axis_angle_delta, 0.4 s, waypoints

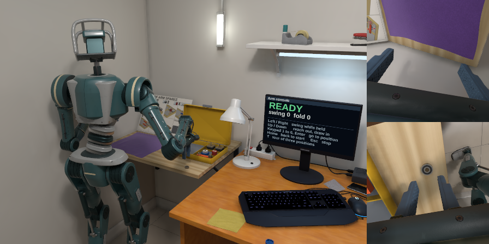R 235 -390 77, 1 0 -100, -96 27 -1, 33. L 427 196 146, 56 -11 -82, -71 45 -54, 110. Base. Camera -1352 -874 813, 91 28 -31, 29 -96 -2

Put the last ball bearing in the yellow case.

right position: 0.0 0.0 -1.2; rotation: 0.72 0.69 0.10 0.3; gripper: 4.0
left position: 0.0 0.0 0.0
base: 0.0 0.0 0.0
